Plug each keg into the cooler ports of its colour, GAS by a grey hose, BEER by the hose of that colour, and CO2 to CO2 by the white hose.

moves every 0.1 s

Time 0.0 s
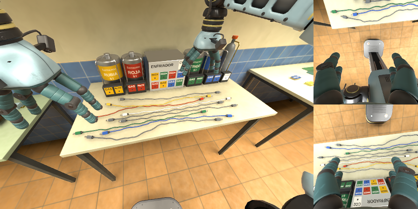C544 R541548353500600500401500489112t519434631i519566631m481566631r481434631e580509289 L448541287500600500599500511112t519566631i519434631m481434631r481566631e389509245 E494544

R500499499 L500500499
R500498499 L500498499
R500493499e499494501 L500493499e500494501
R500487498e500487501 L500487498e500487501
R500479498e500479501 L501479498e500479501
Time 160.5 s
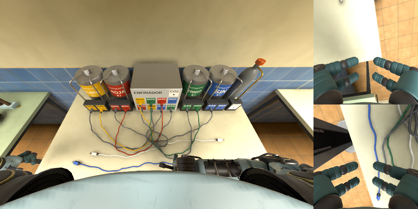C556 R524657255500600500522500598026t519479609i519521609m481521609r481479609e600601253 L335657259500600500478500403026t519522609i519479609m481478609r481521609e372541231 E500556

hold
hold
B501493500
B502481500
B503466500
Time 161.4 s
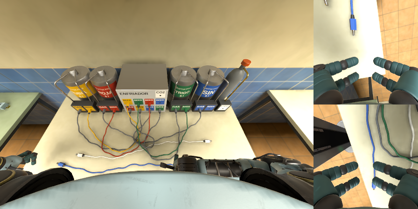C556 R524657256500600500522500598026t519479609i519521609m481521609r481479609e601601253 L335657259500600500478500403026t519522609i519479609m481478609r481521609e372540231 E500556

B506440500
B505447499
B504457499
L499501499 B502471500
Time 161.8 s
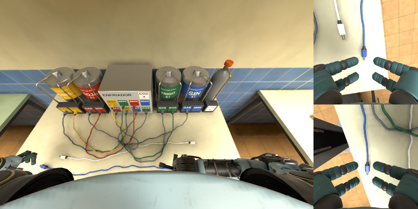C556 R523657255500600500522500598026t519479609i519521609m481521609r481479609e599601253 L334657259500600500478500403026t519522609i519479609m481478609r481521609e371541231 E500556

R499500499500500500500 B501486501
hold
hold
R497499499
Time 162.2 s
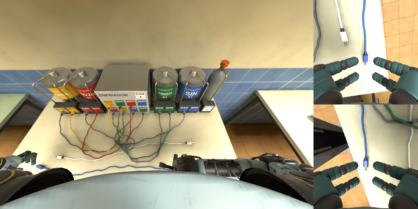C556 R524657256500600500522500598026t519479609i519521609m481521609r481479609e600601253 L334657259500600500478500403026t519522609i519479609m481478609r481521609e372541231 E500556

hold
hold
hold
hold
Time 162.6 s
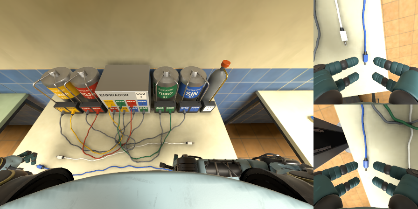C556 R524657255500600500522500598026t519479609i519521609m481521609r481479609e600601253 L335657259500600500478500403026t519522609i519479609m481478609r481521609e372541231 E500556

hold
hold
hold
hold
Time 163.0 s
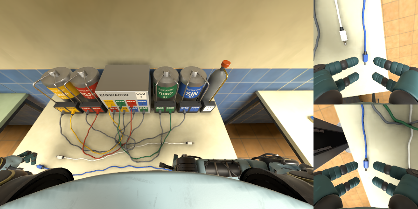C556 R524657255500600500522500598026t519479609i519521609m481521609r481479609e601601253 L335657259500600500478500403026t519522609i519479609m481478609r481521609e373541231 E500556

hold
R502509499 L502508499
R502519499 L502518499
R503531499 L504530499
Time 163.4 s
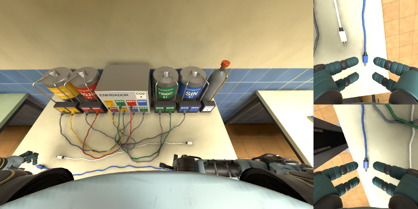C556 R524659255500600500522500598026t519479609i519521609m481521609r481479609e600601253 L335660259500600500478501403026t519522609i519479609m481478609r481521609e372543232 E500556

R504538499500501500500 L504536499
R505542499 L505540499
R504542499 L504540499
R503534500 L503533499
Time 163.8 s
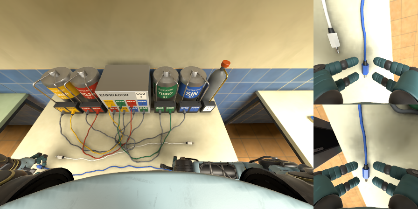C556 R525673255501600500523500597026t519479609i519521609m481521609r481479609e600602251 L336673258501600500478501403026t519522609i519479609m481478609r481521609e372553238 E500556

R502525500 L502524499
R501516500 L501515499
R501511499e498501503 L501510499
L501505499500500501500
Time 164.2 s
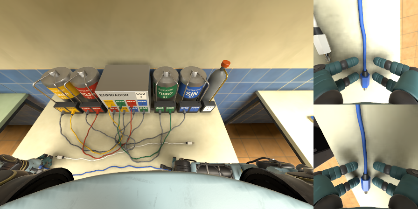C556 R525680255500600500523500597026t519479608i519521608m481521609r481480609e599603250 L336680258501600500478500403026t519521609i519479609m481478609r481521609e372559241 E500556

hold
Rt500500501i500500501r500499501
Rm500500501
Lt500500501
Rt500504501i500496501m500496501r500504501 Lt500496501i500504501m500505501r500496501
hold
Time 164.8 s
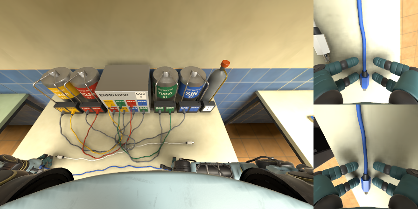C556 R525680256500600500523500597024t519480608i519520608m481520608r481480608e598603251 L336680258500600500478500403025t519520609i519479609m481479609r481520609e372560242 E500556

Rt500504501i500496501m500496501r500504501 Lt500495500i500505500r500495500
Rt500504501i500496501m500496501r500504501 Lt500495500i500505500m500505500r500495500
Rt500504501i500496501m500498501r500504501 Lt500495500i500505500m500501500r500500501
Rt500504501i500495501m500501501r500499501 Lt500496500i500505500m500499500r500501500
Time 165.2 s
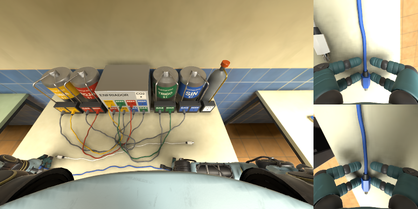C556 R525680255500600500523500597014t519485609i519515609m481517609r481484609e598603251 L336680258500600500478500403012t519514608i519485609m481483609r481516609e372560242 E500556

Rt500505500i500495500 L501502500t500496500i500504500m500499500
Rt500505500i500495500 Lt500496501i500504501
Rt500504501i500495501 Lt500496501i500504501
Rt500504501i500496501m500501501 Lt500496501i500504501
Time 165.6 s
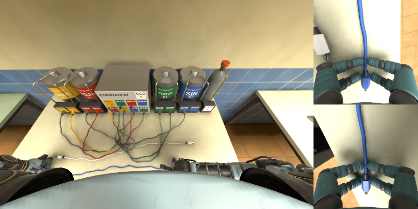C556 R525680255500600500523500597003t519491608i519510609m481517608r481483608e598603251 L336680258500600500478500403003t519509609i519490609m481483608r481517608e372560242 E500556

Rt499504501i500496501 Lt500496501i500504501
Rt499500500i500498499m500498500r500502500 Lt499500500i500501500
Rt500503498i500494496m500494497r500506497 Lt500498498i500504497m500504498r500496498
Rt500505496i500491494m500490495r500510495 Lt500495496i500508494m500508495r500492495
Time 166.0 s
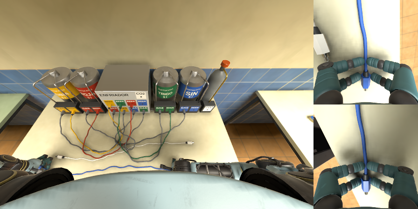C556 R525680256500600500523500597001t518492608i519509609m481516608r481484608e598603251 L336680258500600500478500403002t518509608i519490609m481483608r481517608e372560242 E500556

Rt500506496i500490493m500490494r500510494 Lt500494496i500510493m500510494r500489494
Lr500491495
hold
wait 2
R501502499 L502500500
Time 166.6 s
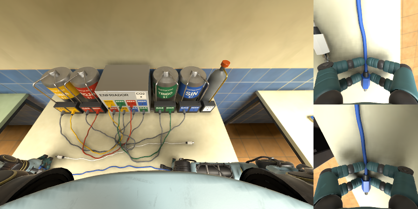C556 R525680256500600500523500597001t518492608i519509608m481516608r481485608e598603251 L336680258500600500478500403001t518508608i519491608m481485608r481515608e372560242 E500556

R500496500 L504491500
R498487501 L507479500500501500500
R496475503500499500500 L513464504500504500500
R496466507500497500500 L522455511500509500500
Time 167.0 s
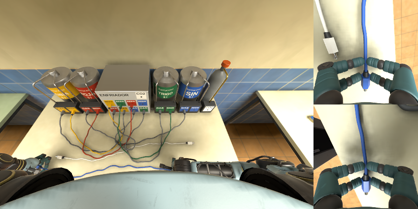C556 R524675256500600500522500597001t518492608i519509609m481516608r481485608e599603251 L339673259500600500475500403001t518508608i519490609m481485608r481515608e372554238 E500556

R500465519500491500500 L534456527500516500500
R505469533500485500500 L543463542500522501500
R510477544500479500500 L549472553501523500500
R513484550500476499500 L551476558501521500500
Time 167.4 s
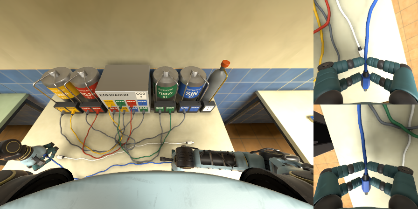C556 R525666265500600500508500600001t518492608i519509609m481516608r481485608e601600258 L351662271499600500456500410001t518508608i519490609m481485608r481515608e372543234 E500556

R514490552500475499500e507481528 L552478558501519500500
R515493552501475499500e506481527 L552479557500518500500
R516495552501476499500 L553479554501518500500
R516496552501476500500 L555479552501518500500
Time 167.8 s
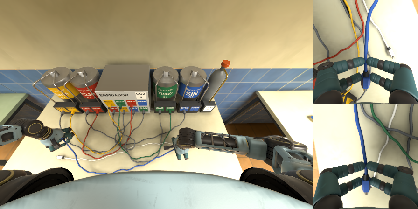C556 R530663283501600501478499598001t518492608i519509609m481516608r481485608e603593266 L368654291499600501437500423001t518508608i519490609m481485608r481515608e371545236 E500556

R516496551501475500500 L559480548501518500500
R517497550501475500500 L562480545501517500500
R519497547501474499500 L566482541501517500500
R520497544501475499500 L568482537501517500500
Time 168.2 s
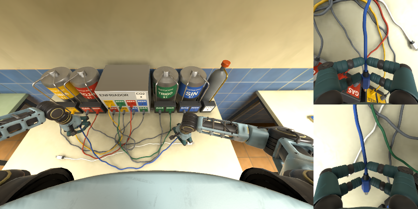C556 R536661303501600502447499585001t518492608i519509609m481516608r481485608e604588272 L392647309499600502420500440001t518508608i519490609m481485608r481515608e371552243 E500556

R522496540501474499500 L571483532501517500500
R523496536501474500500 L573484527500516500500
R525497532500474500500 L575485523500516500500e515529540
R526497528500474500500 L576486520501516500500e520527544
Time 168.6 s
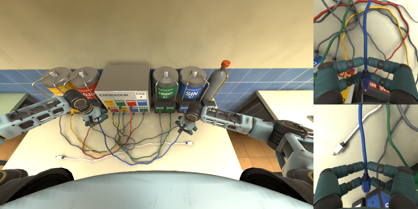C556 R544660315501600502423499564001t518492608i519509609m481516608r481485608e605583275 L417641318499600502410500456001t518508608i519491609m481485608r481515608e375563255 E500556

R528497524501475499500 L577486517501516500500
R529497521501475499500 L577486516501515500500
R529499519501474499500 L577487515500515500500
R529501518501474499500 L577488515501515500500
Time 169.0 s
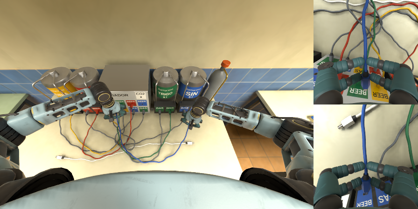C556 R553660323501600503407500538001t518492608i519509609m481516608r481485608e607579275 L443637325499600503404500474001t518508608i519491609m481485608r481515608e384572271 E500556

R530507518501474499500 L576497515501516500500
R530512519501475499500 L572508514501516500500
R528519517501477500500 L561523511500514500500
R524524515501481500500 L547534509501512500500
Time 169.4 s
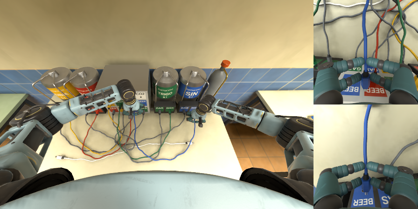C556 R563665330500600504400500510001t518492608i519509609m481516608r481485608e608578274 L466641330499600503400499491001t518508608i519491609m481485608r481515608e401580285 E500556

R517524510500486499500 L531536505501509499500
R511520506500491499500 L520530503501506499500
R505511502501495499500 L509518501
hold
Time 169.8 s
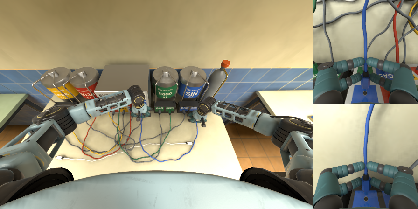C556 R567671332500600504400500499001t518492608i519509609m481516608r481485608e606580275 L474650331499600503400499498001t518508608i519491609m481485608r481515608e410585288 E500556

R500500499
hold
R499499499500500500500
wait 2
R500499499 L498500499
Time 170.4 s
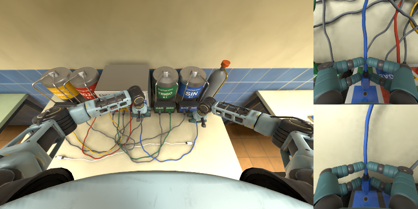C556 R567671332500600504400500498001t518492608i519509609m481516608r481485608e606580275 L474650331499600504400499498001t518508608i519491609m481485608r481515608e410585288 E500556

hold
L498500498
hold
hold
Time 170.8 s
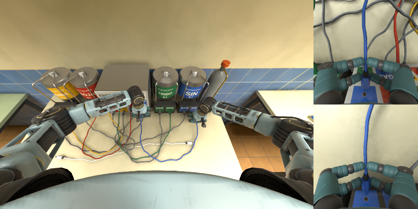C556 R567671332500600504400500499001t518492608i519509609m481516608r481485608e606580275 L473650331499600504400499498001t518508608i519491609m481485608r481515608e410585288 E500556

hold
R499500505e495499507 L500499504
R499500511499500500500 L501500508
R500500514 L502500510500499500500
R500500512 L501501509
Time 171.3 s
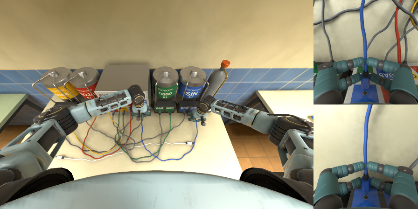C556 R567672335500600504400500499001t518492608i519509609m481516608r481485608e604580277 L474651333499600504400499498001t518508608i519491609m481485608r481515608e411585289 E500556

R500500510 L500500508
R499499508 L500499507
R499499508 L499499507
R499499508 L499499508
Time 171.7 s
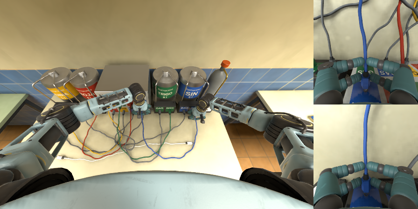C556 R567672339500600503400500498001t518492608i519509609m481516608r481485608e602580279 L474651336499600504400499498001t518508609i519491609m481485608r481515608e413585290 E500556

R499499509 L499500509
R499499510 L499500510
R500499511 L499500510
R499499509 L500500509
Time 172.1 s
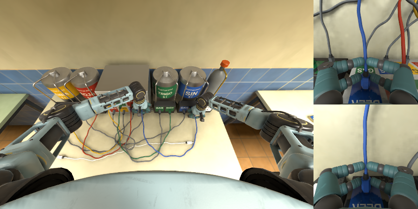C556 R567672342500600503400500498001t518492609i519509609m481516608r481485608e601581282 L474651340499600504400499498001t518508609i519491609m481485607r481515608e414584292 E500556

R499499508
hold
L499500507
hold
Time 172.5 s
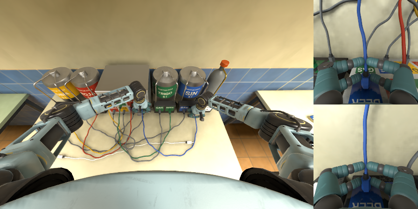C556 R567672343500600504400500498001t518492609i519509609m481516608r481485608e600581283 L474651341499600504400499497001t518508609i519491609m481485607r481516608e415584293 E500556

hold
hold
R499499507t500509493i500485488m500485490r500514490 L499500507t500490492i500515488m500514490r500486490
R499498508t500513488i500480480m500480483r500520483 L499500508t500486488i500520481m500519484r500480483
R499498510t500514487m500479482r500520482 L499499510t500486487i500521480m500520483r500480482
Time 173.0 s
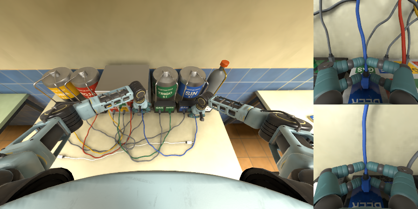C556 R567672343500600504400500498001t518492608i519508609m481515608r481486608e600581283 L474651341499600504400499498001t518508608i519491608m481486607r481515608e415584293 E500556

R499498512r500520482 L499499512
R499499513i500480480 L499499513r500480482
R499499512 L499500511
L499500511
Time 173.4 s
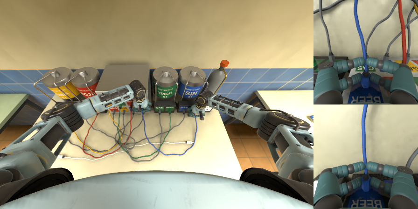C556 R567671345500600504400500498000t519492608i519508608m481515608r481486608e599581285 L474650343499600504400499498000t518508608i519491608m481486607r481515608e416584294 E500556

hold
R499499508 L499501507
R499499505 L499501504
R499500504 L499501503
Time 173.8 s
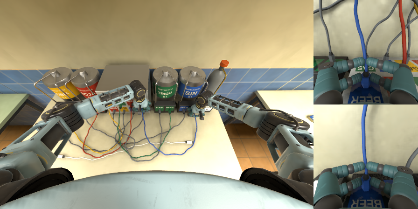C556 R567671345500600504400500498000t519492608i519508608m481515608r481486608e599581285 L474650343499600505400499498000t518508608i519491608m481486607r481515608e416584294 E500556

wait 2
R499499505
hold
Rt500513488 Lt500487488
Rt500508492i500486487m500485488r500515488 Lt500492492i500514487m500514489r500485488
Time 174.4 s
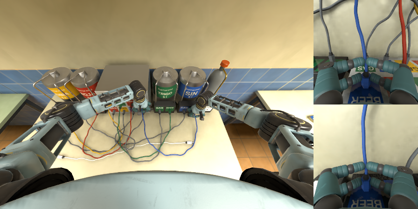C556 R567671344500600504400500499000t519492608i519508608m481515608r481486608e600581283 L474650342499600504400499497000t518508608i519491608m481486607r481515608e415584293 E500556

R499499504t500497498i500500496m500496497r500503497 L499500503t500504498i500500496m500503497r500496496
Rt500488501i500511500m500505501r500494501 Lt500512501i500489501m500494502r500505501
R500500505t500487501i500514501m500506501r500493501 Lt500514501i500487501m500492502r500506501
R500500503t500488502i500514502m500507501r500493501 Lt500513502i500486502m500492502r500506502
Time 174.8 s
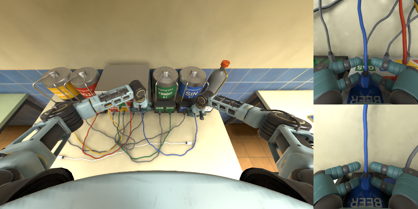C556 R567671344500600504400500499020t519481609i519517608m481519608r481481608e600581282 L474651341499600504400499497020t518519609i519483608m481481609r481519608e415584291 E500556

Rt500495501i500507501m500504501 Lt500505501i500493501m500495501
R499498495r500499501 L499498496i500498500m500499500r500501500
Rt500501500i500499500m500500501 L499498495t500498500
R499498496m500499500r500501500 L499499496i500501500r500499500
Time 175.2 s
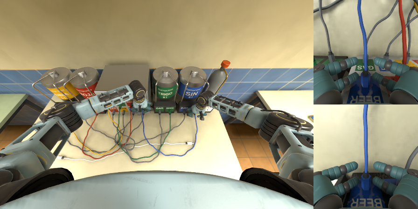C556 R567671343500600504400500499027t519478609i519522609m481522609r481479609e600581281 L474650341499600504400499497027t519522609i519478609m481478609r481522609e415584291 E500556

R499498497 L499499497
R500493497 L499491496e496494502
R499486494 L498481492500499500500
R498476488500503500500 L490471482500494500500
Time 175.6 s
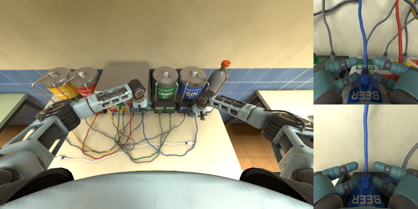C556 R567668342500600503400500499026t519479609i519521609m481521609r481479609e601580280 L473647339499600504400499497026t518521609i519479609m481479609r481521609e413583291 E500556

R495471480500507500500 L479469472500488499500
R491473471500514500500 L463474463499482499500
R488480465499519500500 L450484459499478499500
R486487466499523501500 L440497459499476500500
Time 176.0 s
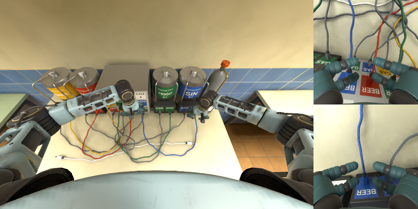C556 R564660332501600504401500515026t519479609i519521609m481521609r481479609e608576276 L461639327500600504403501476026t518521609i519479609m481479609r481521609e400580284 E500556

R487493470499524501500 L435506463499476500500
R488497475499525501500e505499494 L433512466498477500500
R489499479499525501500 L433515468498478500500
R490499481499525501500 L433515468499478500500
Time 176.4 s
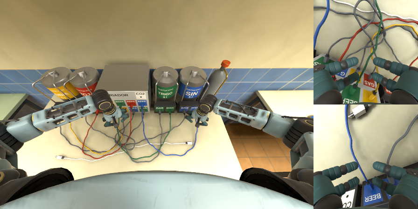C556 R560658324501600503410499544026t519479609i519521609m481521609r481479609e611575273 L439642316499600503413501451026t518521609i519479609m481479609r481521609e383574267 E500556

R490499482499525501500 L434515467499478500500
R490500481499525500500 L434514467499479500500
R490500481499525500500 L435514466499479499500
R490501480499524500500 L435515466499479499500
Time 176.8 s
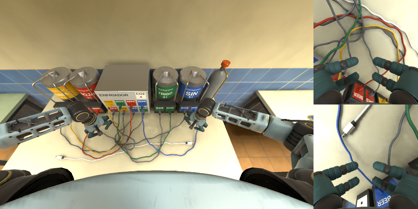C556 R557658318501600501427500569026t519479609i519521609m481521609r481479609e611577271 L416648304500600502429501430026t518521609i519479609m481479609r481521609e374562251 E500556

R490501480500524501500 L435515465499479500500
R490501479500524501500 L436514465499479500500
R490501478500525501500 L436514464499479500500
R490501477499525501500 L437513464500479500500
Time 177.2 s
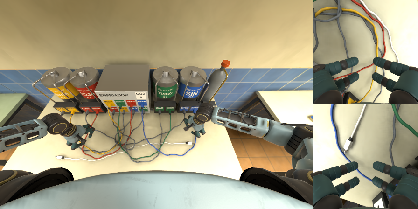C556 R553659311501600501450499587026t519479609i519521609m481521609r481479609e612578269 L394653292500600501449501414026t518521609i519479609m481479609r481521609e371549240 E500556

R490501477499525501500 L437514463500479500500
R489503475499525501500 L437514463500479500500
R489505474500524500500 L438515464499480500500e501491489
R488508473500522500500 L443516467499481500500
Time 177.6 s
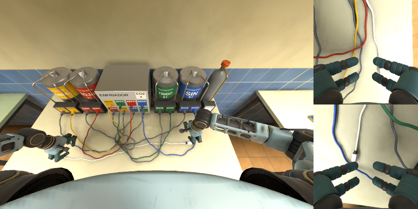C556 R550660303500600501478499597026t519479609i519521609m481521609r481479609e612580266 L372658280501600501471501404026t518521609i519479609m481479609r481521609e371542235 E500556

R489510474500520500500 L450517471499482500500
R490510478499516501500 L462516477500485500500
R493510482499511501500 L473513484500489501500
R496507489 L485507491500494501500
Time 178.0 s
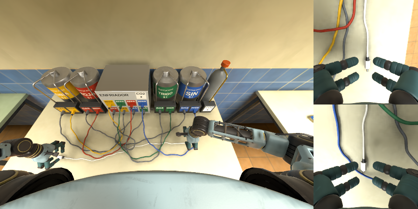C556 R546664296500600500496500600026t519479609i519521609m481521609r481479609e612584264 L359664273501600501488501401026t518521609i519479609m481479609r481521609e372543235 E500556

R499503494500502500500 L494503495
hold
hold
R501500499
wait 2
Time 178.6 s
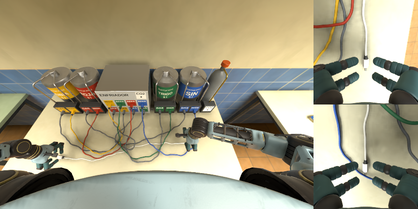C556 R546664295500600500497500600026t519479609i519521609m481521609r481479609e611584264 L358665272501600500489500401026t518521609i519479609m481479609r481521609e371544235 E500556

L502499499
L503499499
hold
hold
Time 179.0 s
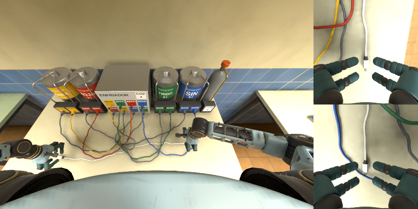C556 R546664295500600500497500600026t519479609i519521609m481521609r481479609e611584264 L359664272501600500489500401026t518521609i519479609m481479609r481521609e371544235 E500556

hold
R501509499500501500500 L501508499
R501519499500502500500e496505502 L501518498
R501531499e492510502 L502530498
R501536499501502500500e491512501 L501535498500501501500
